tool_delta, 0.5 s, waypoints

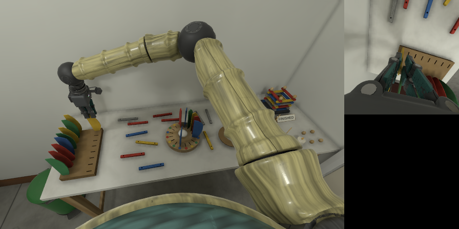R -405 561 536, -8 100 4, 16 5 -99, 12. Base. Camera 729, 0 73 69, 100 0 0

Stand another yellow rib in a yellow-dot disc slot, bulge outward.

R500500504500500500488 B500500499
